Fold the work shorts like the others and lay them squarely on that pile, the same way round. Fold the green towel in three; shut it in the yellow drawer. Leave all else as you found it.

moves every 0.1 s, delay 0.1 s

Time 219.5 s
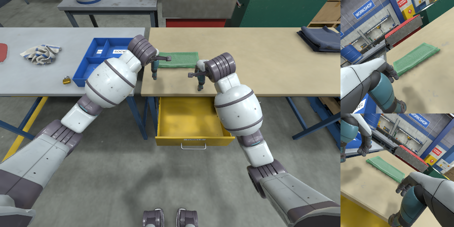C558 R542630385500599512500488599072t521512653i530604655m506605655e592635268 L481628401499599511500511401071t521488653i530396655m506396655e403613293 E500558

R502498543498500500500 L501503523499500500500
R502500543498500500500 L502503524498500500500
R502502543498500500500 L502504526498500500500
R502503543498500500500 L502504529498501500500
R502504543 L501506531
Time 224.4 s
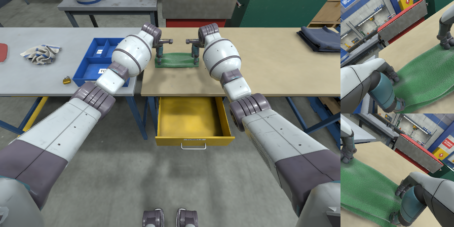C558 R545644449500600501500499600051t521520653i530591655m506591654e574602312 L484645449500600501500501400051t522480654i530408655m506409654e435595318 E500558

Rt500505500i500494500m500495500 Lt500495500i500506500m500504500
Rt500505500i500493500m500495500 Lt500495500i500506500m500504501
Rt500505500i500493500m500495500 Lt499495500i500506500m500504501
Rt500505500i500493500m500495501 Lt499494499i500506499m500505500
Rt500506499i500493499m500496500 Lt499494500i500507500m500506500
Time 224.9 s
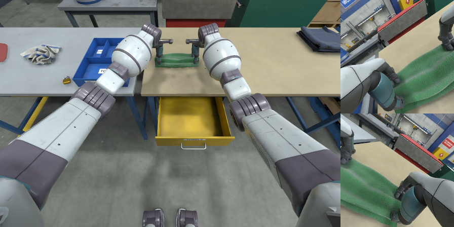C558 R545644449500600501500499600037t522525654i530583655m506583654e574602312 L484645449500600501500501400039t522475654i530416655m506415655e435595318 E500558

Rt500506500i500492499m500495500 Lt500494500i500506500m500506500
Rt500506500i500493500m500495500 Lt500495500i500505500m500505500
Rm500495500 Lt500493500i500507500m500506500
Rt500506500i500494500m500495500 Lt500493500i500507500m500506500
Rt500507500i500492499m500495500 Lt500493500i500507500m500505500
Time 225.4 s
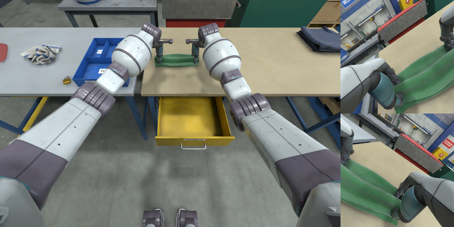C558 R545644449500600501500499600024t522531654i530575655m506576654e574602312 L484645449500600501500501400024t522469654i530425655m506423655e435595318 E500558

Ri500492499m500495500 Lt499492499i500508499m500506499
Rt499508499i500492499m500495500 Lt499492499i500508499m500505500
Rt499503499i500493499m500495500 Lt499496499i500508499m500505500
Ri500498499m500494500 Li500507499m500505500
Rm500494499 Lt500497499i500502499m500506499
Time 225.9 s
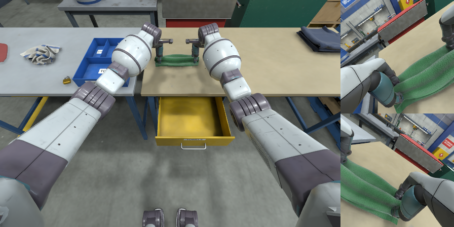C558 R545644449500600501500499600016t522533654i530568655m506570655e574602312 L484645449500600501500501400015t522466654i530432656m506429655e435595318 E500558

Rm500493499 Lm500506499
Rm500493499 Lt500495499i500502499m500501499
Rt500508499i500496499m500498499 Lt501485497i499510497m500504498
Rt501520495i500489496m500495496 Lt502475493i499517494m500507496
Rt502530491i499482493m501492495 Lt503467489i499521491m500510495
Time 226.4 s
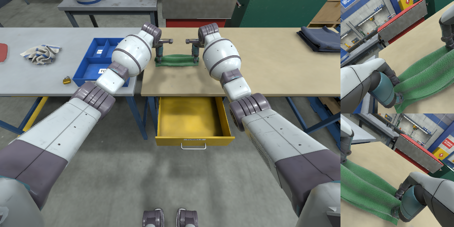C558 R545644449500600501500499600013t522534654i530568655m506567655e574602312 L484645449500600501500501400012t522465654i530434655m506431654e435595318 E500558

Rt503532489i499481492m501490495
Lm501509496
Rt503530490 Li498519492
hold
Rt503530490i499482493m500490496 Lt503470490i498520492m501509496
hold
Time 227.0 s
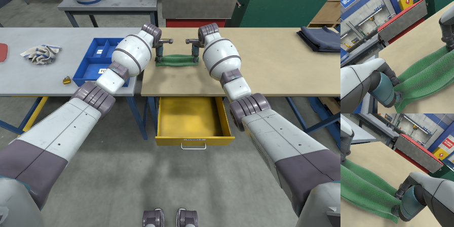C558 R545644449500600501500499600010t522536653i530567654m506567654e574602312 L484645449500600501500501400008t521463653i528435655m506434654e435595318 E500558

Rt503531490i500481492m501489495 Lt504469490i502520492
Rm501489495 Li504520492m500509497
Ri500481492 Lt505468489m500509496
Rt502532489 Li503521491
Rm501489495 Lt505467489m501509496
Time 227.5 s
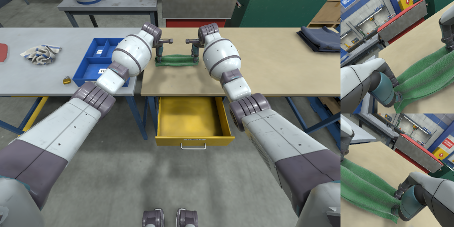C558 R545644449500600501500499600009t523536654i532565655m505566654e574602312 L485645449500600501500501400007t520463654i525436655m506435654e435595319 E500558

Li502521491
R501501500i498481492 L499501500
R501497500 L499497500m500509496
R501490501t502533489m501489495 L498490501
R500483500 L498483500i497521491
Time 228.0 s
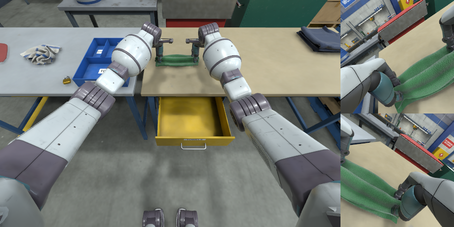C558 R545643448500600500500500600009t523536654i533564655m505565655e574602312 L484644448500600500500500400007t522463654i531436655m506435654e434595318 E500558

R500477498m501489495 L499478498m500509496
R501477495 L500477495t502466488
R501477494i495481492m501488495 L501478493i497521490m501510495e492495501
R502479492t502534489 L502478492e490495501
R503480489 L502480489
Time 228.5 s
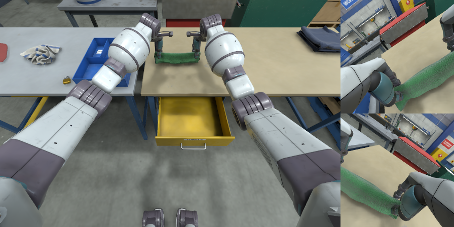C558 R545632447500600501500499600008t521536654i528565655m505564655e576601312 L484633447500600501500501400006t522463654i530437655m506436654e431593319 E500558

R504482487499500500500t504535488i502479491 L501482487
R504482486m502488494 L501482486
R504484487 L501483487
R503490489t502536488 L501489490
R502493494 L501494494
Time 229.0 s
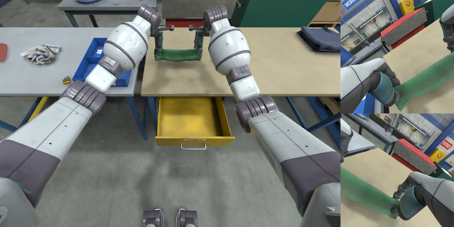C558 R546623440500600501500499600007t524535654i534563655m504563655e581603310 L485623440500600501500501400006t522463654i529436655m507436654e426594317 E500558

Ri494481492
R500499500i494480491
hold
Rt501537487m503488494 L500500499
Ri498478490
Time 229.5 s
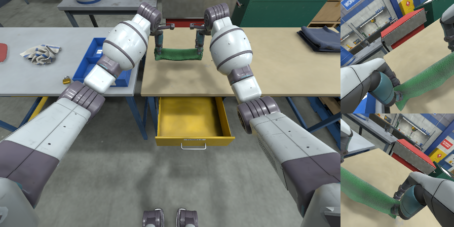C558 R547622439500600500500500600007t522536655i530564655m504563655e581603309 L486623439500600500500500400006t522463654i529436655m507436654e426593317 E500558

hold
Rm500488494
hold
hold
hold
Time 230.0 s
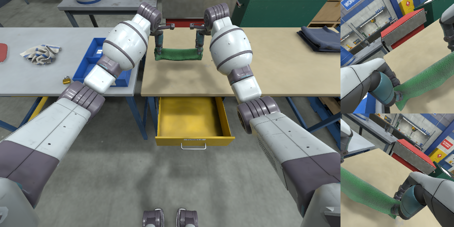C558 R547622439500600500500500600007t523536655i531564655m505563655e581603309 L486622439500600500500500400006t522463654i529436655m507436654e426594317 E500558

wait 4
R501500499 L500500499
R501500497 L500500498
R502499493 L501499494
R503499490 L502499490
R504498486 L503498485
